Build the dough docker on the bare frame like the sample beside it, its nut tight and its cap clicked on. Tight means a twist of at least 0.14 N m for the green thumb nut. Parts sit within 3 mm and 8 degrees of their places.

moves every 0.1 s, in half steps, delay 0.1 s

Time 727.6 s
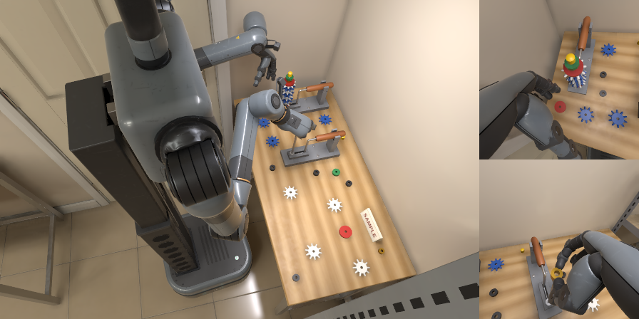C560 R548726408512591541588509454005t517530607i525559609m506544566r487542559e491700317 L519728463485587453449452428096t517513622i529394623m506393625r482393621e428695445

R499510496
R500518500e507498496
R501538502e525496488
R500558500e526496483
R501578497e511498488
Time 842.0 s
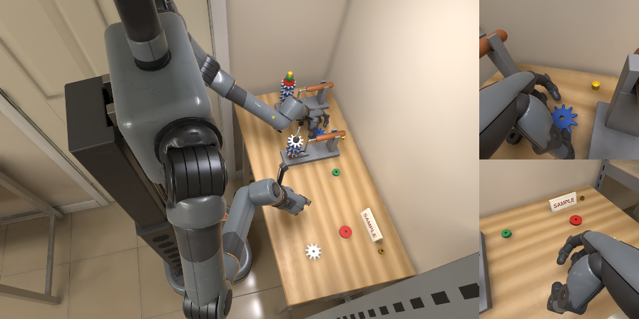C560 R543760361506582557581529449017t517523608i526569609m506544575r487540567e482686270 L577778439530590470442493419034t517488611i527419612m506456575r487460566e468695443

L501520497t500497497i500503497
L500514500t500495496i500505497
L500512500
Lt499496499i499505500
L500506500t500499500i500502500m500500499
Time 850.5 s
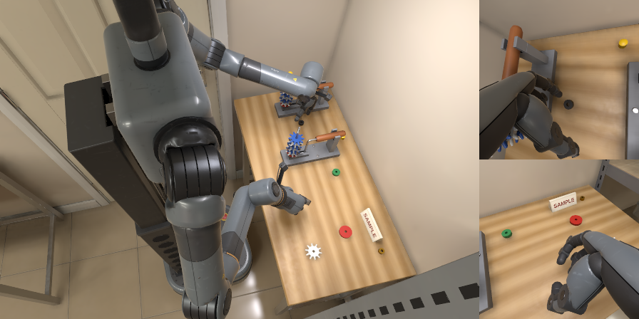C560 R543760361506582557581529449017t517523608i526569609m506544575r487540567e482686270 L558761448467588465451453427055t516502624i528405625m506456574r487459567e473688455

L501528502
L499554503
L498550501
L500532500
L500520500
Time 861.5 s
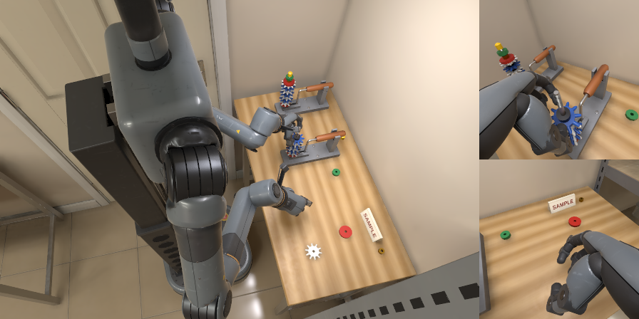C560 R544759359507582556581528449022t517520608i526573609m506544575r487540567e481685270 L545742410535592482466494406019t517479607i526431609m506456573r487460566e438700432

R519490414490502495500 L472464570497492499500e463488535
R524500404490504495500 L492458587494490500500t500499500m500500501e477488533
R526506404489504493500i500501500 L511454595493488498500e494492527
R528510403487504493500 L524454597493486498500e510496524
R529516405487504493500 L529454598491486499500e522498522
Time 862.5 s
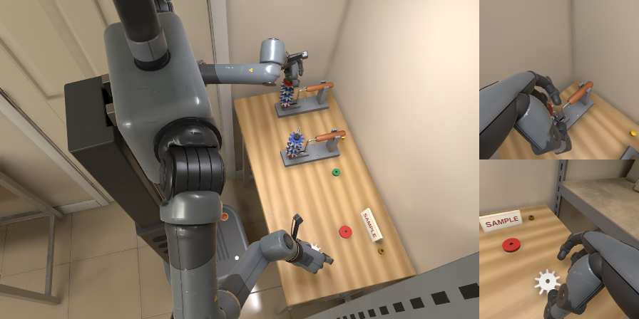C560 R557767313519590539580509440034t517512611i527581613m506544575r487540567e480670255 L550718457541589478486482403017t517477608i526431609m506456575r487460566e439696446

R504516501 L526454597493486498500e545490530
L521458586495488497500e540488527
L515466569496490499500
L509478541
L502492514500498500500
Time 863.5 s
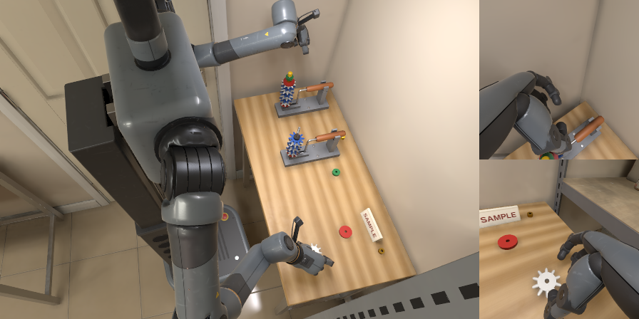C560 R558771313520591538580507440034t517512611i527581613m506544575r487540567e480673258 L557707481544587477497476403017t517477608i526431609m506456575r487460566e451693454

R510544518e512534530
R505540509e510524524
R503530501e504516518
R499522503t501501499i500499499e502514512
R498514501t501505496i500495496
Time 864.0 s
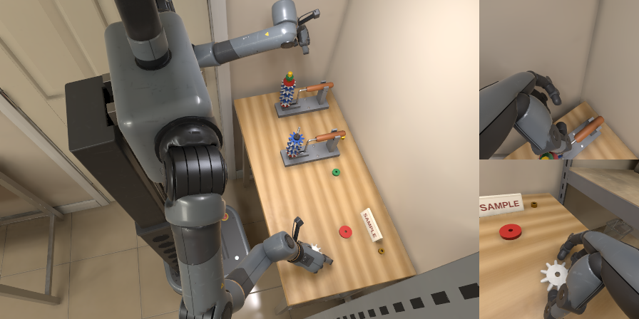C560 R560781316520590538580507440033t517512611i527580612m506544575r487540567e482680264 L557707481544587477497476403017t517477608i526431609m506456575r487460566e451693454

R496512501
Rt500504498i500494499
R498504501t500501500i500497500 L502500499
R498500501t500503499i500495499m500500499r500500499
R498496501t500506499i499493499m500500497r500500497
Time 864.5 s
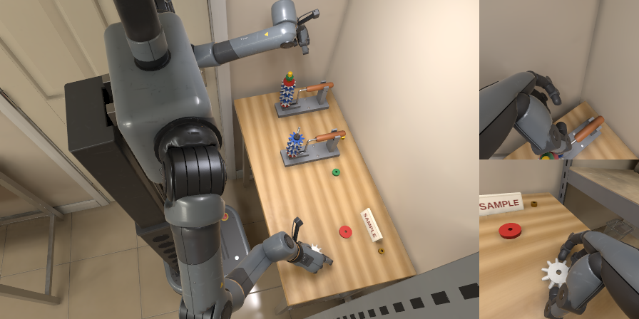C560 R560782316521590537580507440029t517515608i527578609m506544575r487540567e482681265 L557707481544587477497476403017t517477608i526431609m506456575r487460566e451693454

R498490501
R500484500t501506499m500500497r500500497
R500486500m500500497r500500497
Rm500500497r500500497
hold
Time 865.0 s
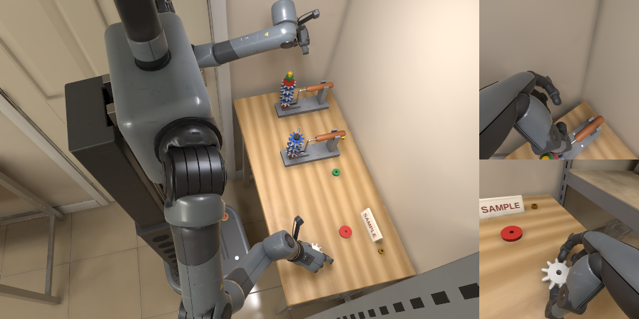C560 R560779316520591538580507440029t517515608i527578610m506544570r487540562e482680264 L557707481544587477497476403017t517477608i526431609m506456575r487460566e451693454

Rm500500497r500500497
Ri499493498m500500497
R498484507t502509498i499490497m500500497r500501497
R494464514m500500497
R489446533500496500500e502482485
R486432555499492498500m500501498r500501499e506482486
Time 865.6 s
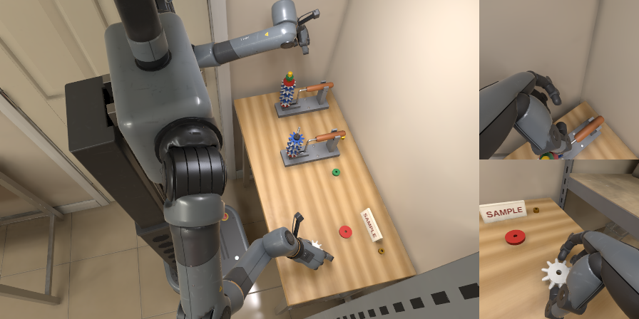C560 R559774319520591538580507440029t517516608i527578610m506544565r487541557e481679262 L557707480544587477497476403017t517477608i526431609m506456575r487460566e451693454

R484426568499490498500e507488489
R481430571500490500500e507496496
R482430575500488500500e509502501
R480432577500488500500e511508509
R480434577500488500500e513514515
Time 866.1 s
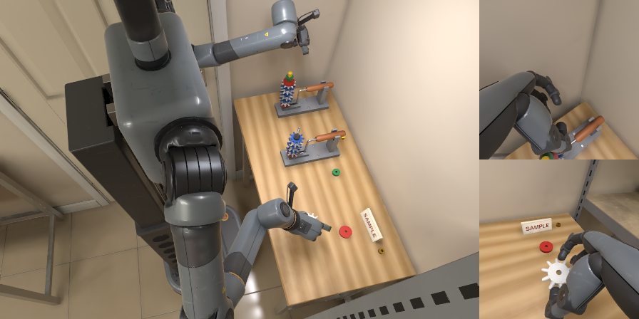C560 R554755338516591539586506449029t517516608i527578610m506545563r487542557e483676260 L557707480544587477497476403017t517477608i526431609m506456575r487460566e451693454

R480438577501490502500e515520520
R481438579500490500500e517526528
R482438581500488500500e517530534
R482440583502488499500e521534541
R483444585502490499500e524536551
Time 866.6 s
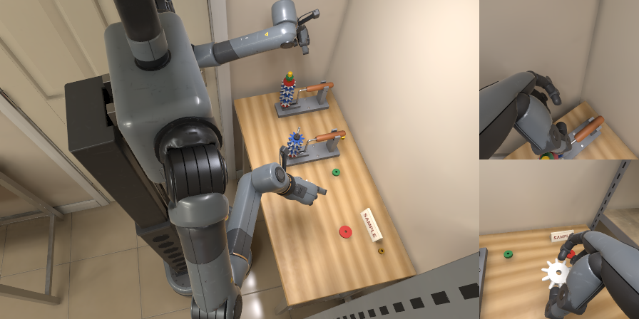C560 R549738360512591540590507458029t517516608i527578610m506545563r487542557e487682267 L557707480544587477497476403017t517477608i526431609m506456575r487460566e451693454

R484448589500490500500e528540562
R487452590500488500500e531538570
R492460595500488500500e535536577
R497468597501488502500e537530585
R499482584501490502500e530522576
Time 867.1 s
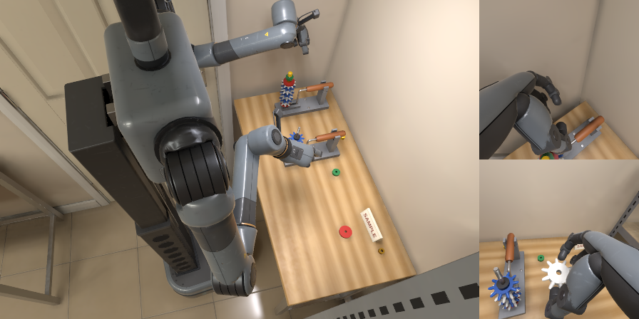C560 R546726382509591541594506466029t517516608i527578610m506545563r487542557e495692284 L557707480544587477497476403017t517477608i526431609m506456575r487460566e451693454

R502492565500494500500e522514558
R501498537
hold
R500500500502500499500
hold
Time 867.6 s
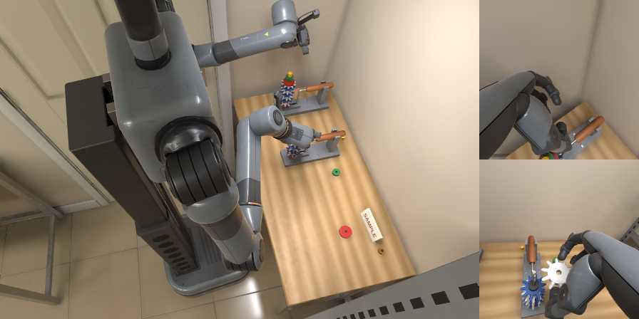C560 R546723397506591542595507471029t517516608i527578610m506545563r487542557e501696298 L557707481544587477497476403017t517477608i526431609m506456575r487460566e451693454

Rt503510498i499489496r500501500
R505504528502500499500
R510510564506500500500
R509510560
R503508529
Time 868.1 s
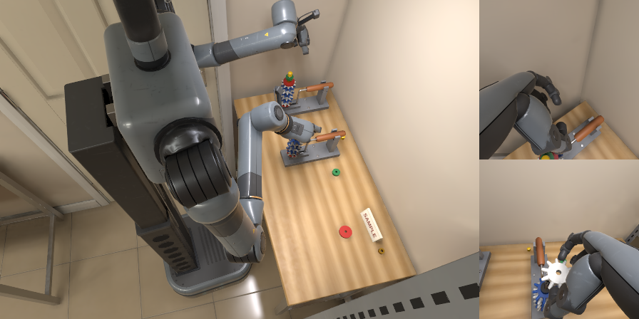C560 R547724403506590544595508471030t518515609i527578609m506545563r486543557e501697303 L557707480544587477497476403017t517477608i526431609m506456575r487460566e451693454

R499506504
R499506496
R499506496
R499508498
R501510502
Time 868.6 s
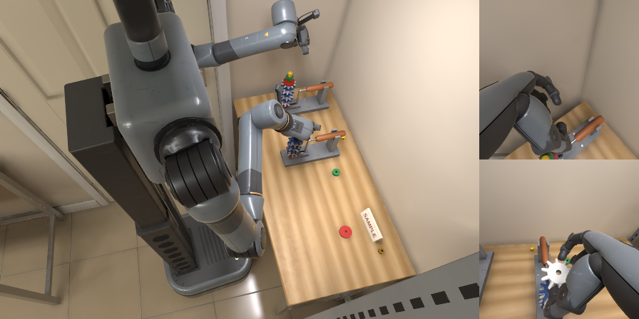C560 R548727407506589545595508471030t518515609i527578609m506545563r486543557e502697306 L557707480544587477497476403017t517477608i526431609m506456575r487460566e451693454

R501514502e505498496
R500520500
R499526498
R499536498
R500542500
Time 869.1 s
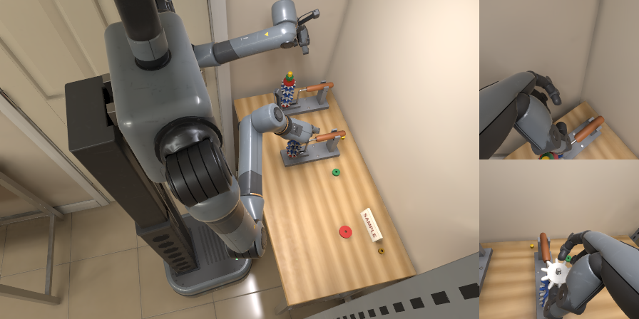C560 R548732407506589545595508471030t518515609i527578609m506545563r486543557e502697305 L557707481544587477497476403017t517477608i526431609m506456575r487460566e451693454

R501538502
R501528502t499508498i499493499
R502518499t499502500i500500501
R502510499t500498500i500504501
Rt501495501i501506501
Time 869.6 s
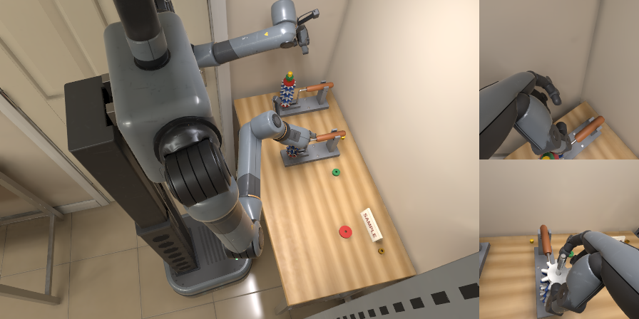C560 R548740407506589545595508471020t518521608i526570607m506545563r486543557e500698305 L557707481544587477497476403017t517477608i526431609m506456575r487460566e451693454

Rt500494501
Rt500495502i500504501
Rt500495505i501505504
Rt499494506i500507507m500499505r500498504
Rt499496503i500505505m500500506r500499505
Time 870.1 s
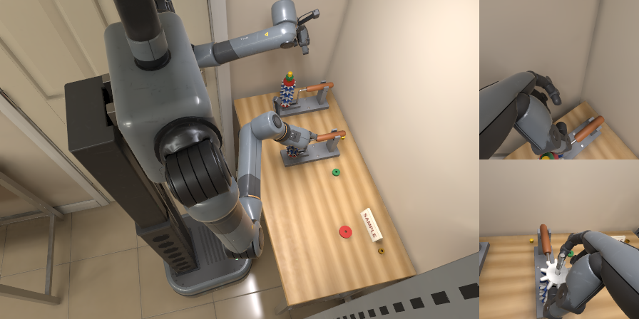C560 R548740407506589545595508471031t519514610i527578610m506545563r486543557e500698305 L557707481544587477497476403017t517477608i526431609m506456575r487460566e451693454

R498496494i500502502m500500506r500499505
R497480478m500500506r500499505e503496476
R498472454t499502499i500499500m500499506r500499505e501492456
R509482430t500504499i500496499m500500503r500499503e495486437
R523498415500502500500t500502498i500498498m500500502r500500502e493480425
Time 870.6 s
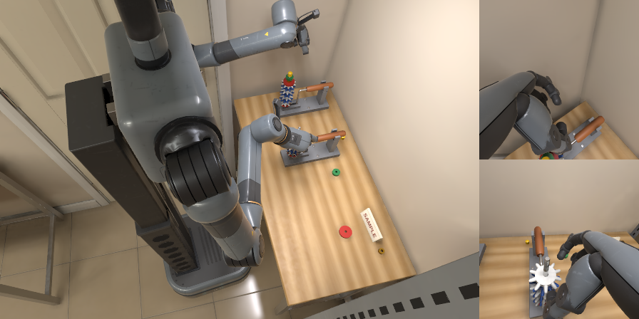C560 R547737402506589545595508471036t518511613i527582615m506544573r487541565e500697300 L557707481544587477497476403017t517477608i526431609m506456575r487460566e451693454

R536510409t500504500i500496499m500500499r500499500e496472422
R544516408500502500500t500499499i500501499m500500501r500500501e497468425
R549520409t500501500i500499500e497464430
R549524411498502501500t500504499i500495499m500500498r500501498e498464435
R551524410497504499500t500499499i500501499m500500501r500500501e499462444
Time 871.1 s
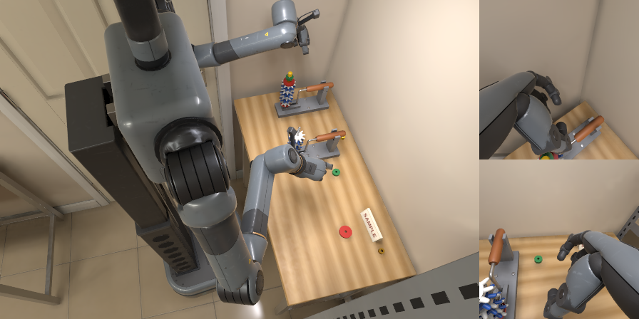C560 R558740375507589544595508470031t517514612i527579613m506544575r487540567e499689280 L557707480544587477497476403017t517477608i526431609m506456575r487460566e451693454

R552524412i500502499m500500501r500500501e499462450
R552528412e501462456
R553530414498502501500e503466461
R553532414498504501500e503470470
R553536416e503476476
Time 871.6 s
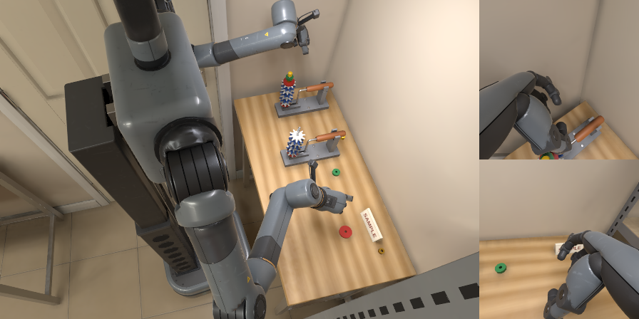C560 R573747351508590543594507467032t517513611i527580612m506544575r487540567e499679266 L557707480544587477497476403017t517477608i526431609m506456575r487460566e451693454

R552542420497502499500e504484486
R552550425497502499500e505494496
R549562436499504498500e506508511
R542572453
R527568479
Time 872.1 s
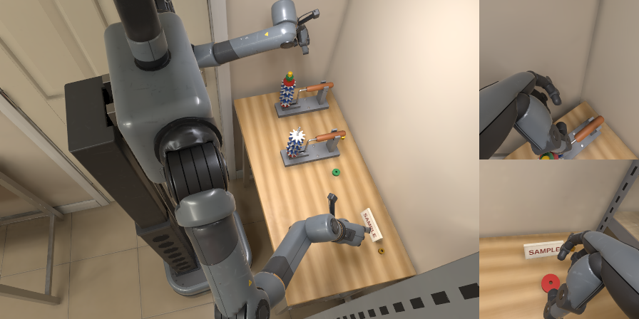C560 R585759332509590542594507465033t517513611i527580612m506544575r487540567e500676264 L557707480544587477497476403017t517477608i526431609m506456575r487460566e451693454

R513554496
R503530503497502499500
hold
hold
hold
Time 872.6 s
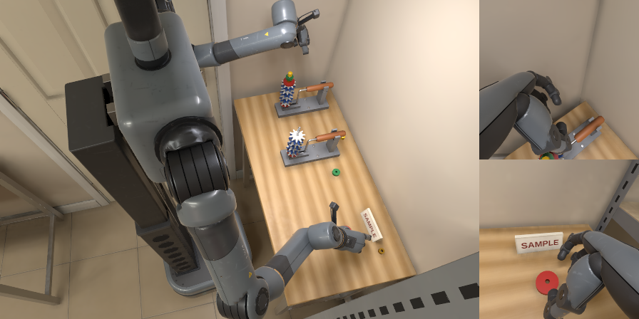C560 R589771330510591541593506464033t517513611i527580612m506544575r487540567e500682270 L557707481544587477497476403017t517477608i526431609m506456575r487460566e451693454

R503522510
R506544519
R505546517
R502534508e504516526
R499526503
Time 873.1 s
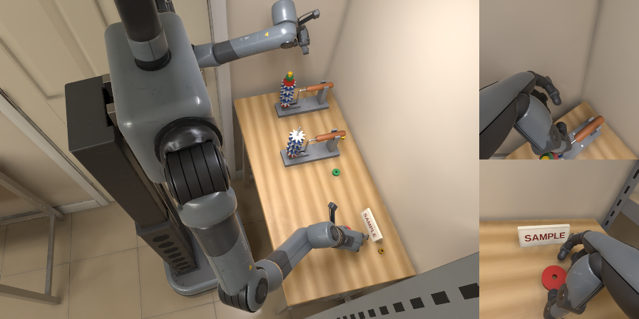C560 R590779333510591541593506464033t517513611i527580612m506544575r487540567e501687277 L557707481544587477497476403017t517477608i526431609m506456575r487460566e451693454

R498518501t500502497i500498497
R500508500t500504497i500495497
R500508500t500505498
Rt499505499i499496500
Rt499505500i499495500
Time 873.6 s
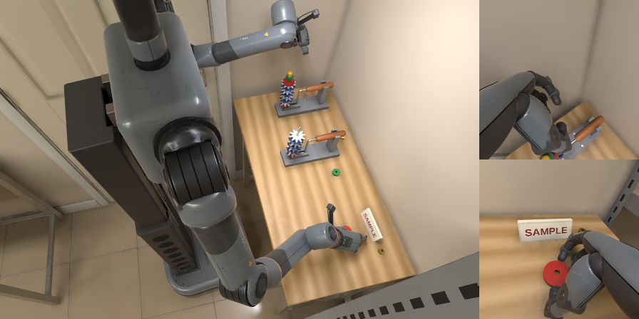C560 R590782333510590541593506464027t518516608i527575609m506544575r487540567e501689280 L557707480544587477497476403017t517477608i526431609m506456575r487460566e451693454

hold
Rt500499500i500500501
R499502498t500501500i500499500m500500499r500500499
R499490498t501504500i500496499m500500497r500500497
R499474503t501506499i500495498
R497454516t500504499i500496498m500500497r500500497
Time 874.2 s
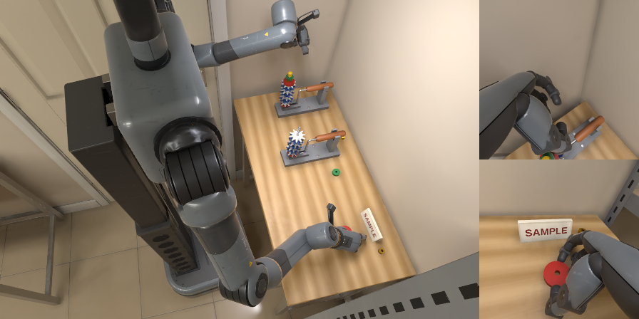C560 R590782333510591541593506464024t517518607i526573609m506544575r487541567e501688279 L557707481544587477497476403017t517477608i526431609m506456575r487460566e451693454

R490442528i500497499m500500497r500500497
R482432548i500498500m500500497r500500497e507480477
R473430561i500497500m500500497r500500497e507486483
R469432567m500500497r500501498e502494493
R462436566501502502500i500496499m500500497r500501498e497500499
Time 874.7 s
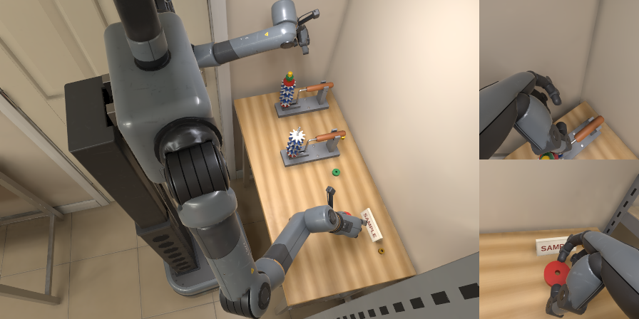C560 R587766343511591541593506464022t517520607i526573609m506544569r487541561e502684273 L557707480544587477497476403017t517477608i526431609m506456575r487460566e451693454

R457436564e495504504
R453436563e494508508
R450438562500500500500t501504500i500495499m500500499r500501499e493510513
R447440559500502500500t501505499i500494498m500501498r500501498e492514515
R443442558t501504499i500495498e491516519
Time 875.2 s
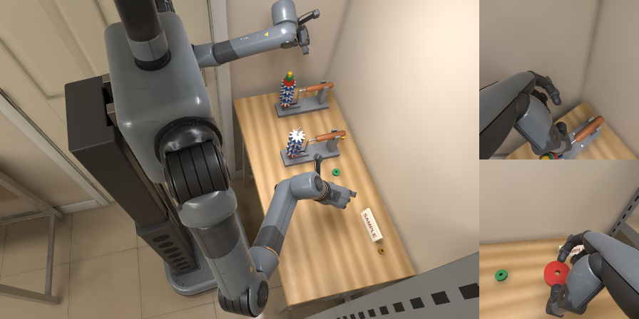C560 R575748360510591541593506463022t517520608i526573609m506544566r487542559e500685274 L557707480544587477497476403017t517477608i526431609m506456575r487460566e451693454

R440444557t501505499m500501498e491518524
R440446557500500500500i500495499r500500499e493520530
R438446557t501506499i500494499e492524536
R437448560500502500500e493526544
R438454564t501507498e493526552
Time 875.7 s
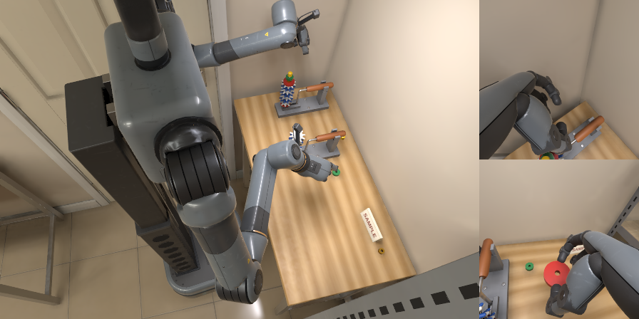C560 R558733376511591541592506462023t517519608i526572609m506545564r486543557e498690282 L557707480544587477497476403017t517477608i526431609m506456575r487460566e451693454

R447460571t501506498e500526565
R457468576500500500500t501504499i500496499e505526574
R476484569t501503499i500497499m500499502r500500501e509520568
R492494553r500499502e511510553
R501500529m500499503
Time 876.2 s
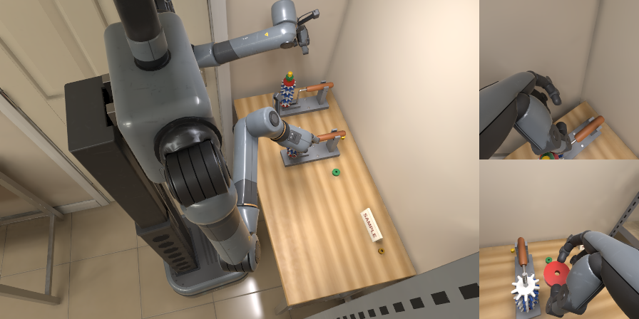C560 R546723395512591541592506461023t517519608i526572609m506545564r486542557e498697299 L557707481544587477497476403017t517477608i526431609m506456575r487460566e451693454

Rr500499502
hold
hold
R507504529507500502500
R513510555511500503500
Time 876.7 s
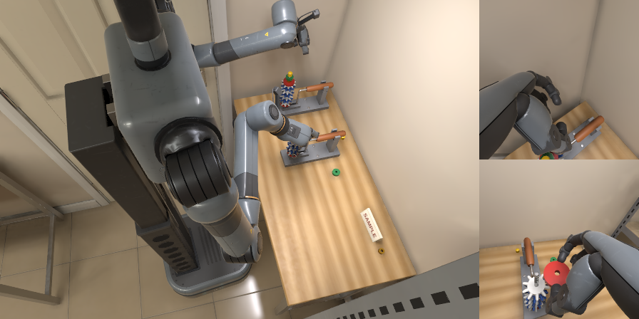C560 R546723398511591541592506461022t517520608i526573609m506544567r487541559e499698303 L557707480544587477497476403017t517477608i526431609m506456575r487460566e451693454

R509510543509500501500
R503508516t501504499i500495499
R500504500i500496499m500500499r500501499
R498504494t501503499
R499506496t500503499m500500501r500500501
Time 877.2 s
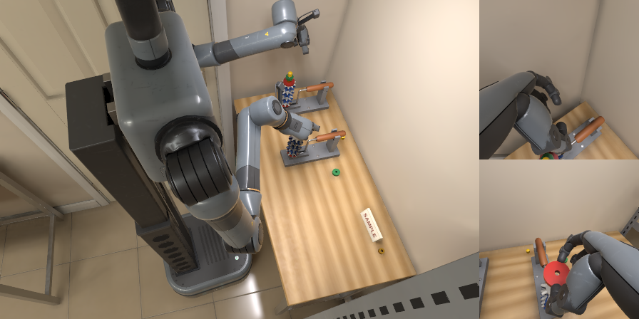C560 R548726407510588546592509461022t518520608i526573609m506544567r487541559e500698308 L557707481544587477497476403017t517477608i526431609m506456575r487460566e451693454

R500510500m500500501
R501512502
R501518502
R498536501e501500497
R498550501e501500497
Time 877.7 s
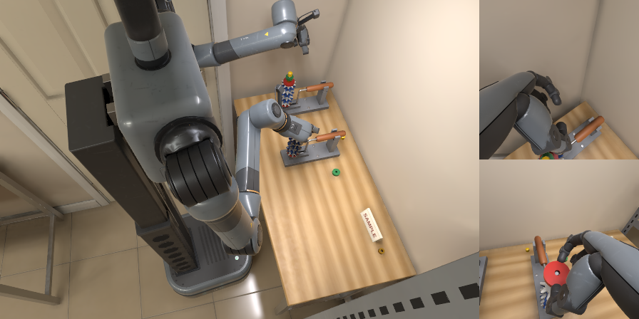C560 R548728407510588546592509461022t517520608i526573609m506544567r487541560e499698308 L557707481544587477497476403017t517477608i526431609m506456575r487460566e451693454

R500544500e499500498
R500528500i500497499
R500516500t500501500i500499500
Rt500499500i500501500
R499502498t500498500i500501500
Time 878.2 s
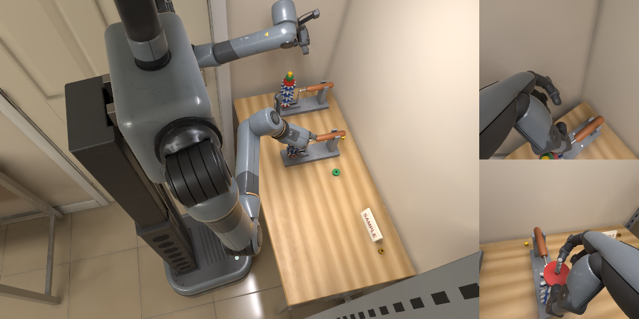C560 R548738407511588546592509461022t517520608i526573609m506544567r487541560e499698307 L557707481544587477497476403017t517477608i526431609m506456575r487460566e451693454

Rt500498500i500502500
Rt500497500i500502500
Rt500496501i500505501m500500501r500500501
Rm500500504r500499503
Rm500500506r500499505
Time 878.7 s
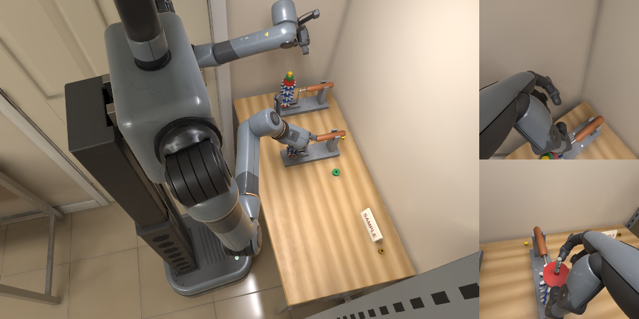C560 R548738407511588546592509461028t517516608i527576610m506544567r487541560e499698307 L557707480544587477497476403017t517477608i526431609m506456575r487460566e451693454

R498496492m500500505
R493486471m500500504r500500503
R503476455t500504499i499495499r500500502
R534462456t500510499i499490499
R567454466498500501500t500501500i500499500e533486479
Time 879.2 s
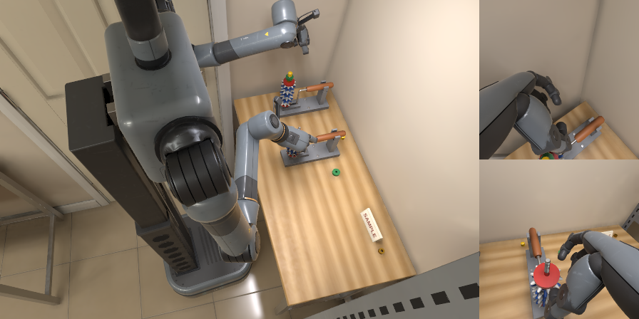C560 R547736401511588546592509461030t517515609i527578610m506544574r487540566e498698302 L557707481544587477497476403017t517477608i526431609m506456575r487460566e451693454

R590454474t500499499i500498499e546484492
R600458477498502501500t500502499i499496499e547482496
R599462475e545482496
R599466467498502501500t500504500e544480492
R596472459t500504500e541478489
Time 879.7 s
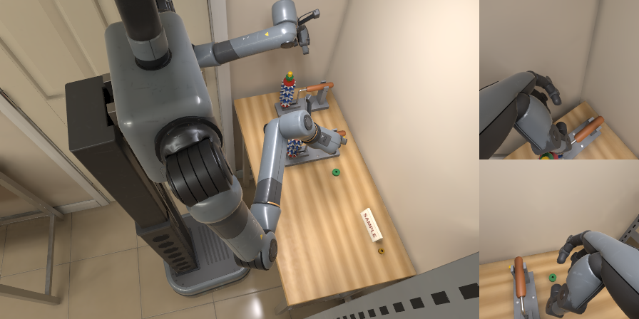C560 R568725394510589545591510461021t517519607i526571609m506544575r487540567e509693298 L557707481544587477497476403017t517477608i526431609m506456575r487460566e451693454

R596478451t500501500i500498500e537476484
R593488443501500502500t500499500i500499500e531478478
R589500436499502503500t500499500e525478473
R580510429t501502500i500498499m500500499r500500499e516478470
R571522421t500501500i500501500m500500501r500499500e508480464
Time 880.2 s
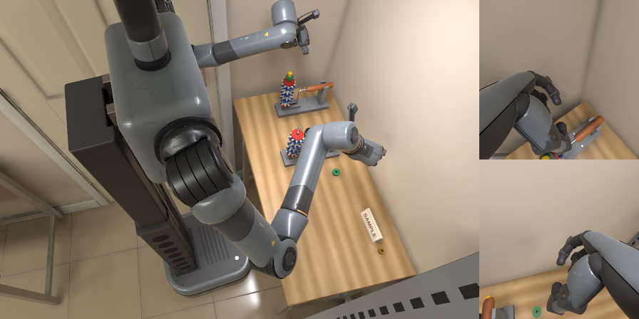C560 R596720379509589544591511460017t517522607i526568609m506544575r487540567e518687293 L557707480544587477497476403017t517477608i526431609m506456575r487460566e451693454

R559532414498500501500t500502500m500500501r500500501e498482461
R549540409r500500501e492486461
R537548411500502500500e486488462
R529554411
R522560411499502503500m500500499
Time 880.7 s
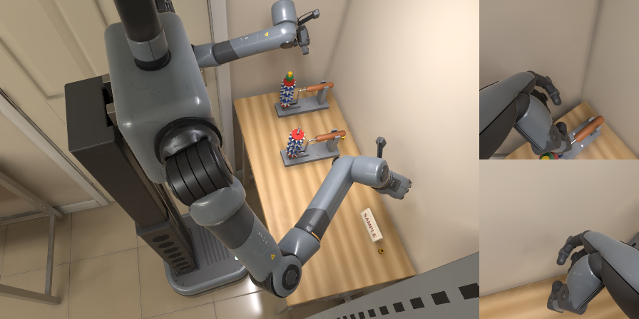C560 R611729356508590544591511459015t517525607i526568609m506544575r487540567e517683283 L557707480544587477497476403017t517477608i526431609m506456575r487460566e451693454

R516564411
R511566415
R505572417498502501500
R502576420e490498488
R502578426
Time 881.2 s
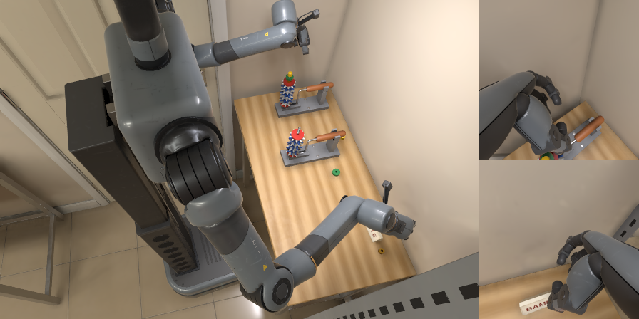C560 R615747332507590543590513458015t517525607i526568609m506544575r487540567e512682277 L557707480544587477497476403017t517477608i526431609m506456575r487460566e451693454

R503582430498502501500
R502582441
R506572460
R508554479
R504526492
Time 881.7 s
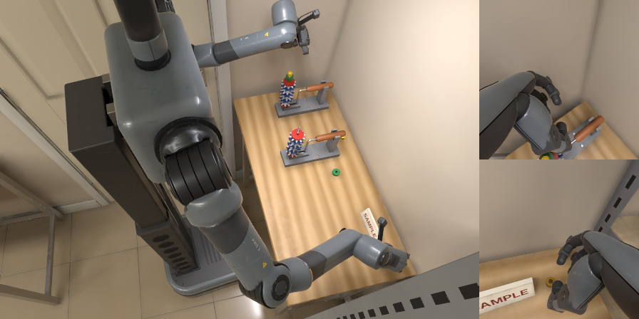C560 R616768314507590542589513457015t517525607i526568609m506544575r487540567e513683280 L557707480544587477497476403017t517477608i526431609m506456575r487460566e451693454

hold
hold
hold
R500498500501500502500
R502508506
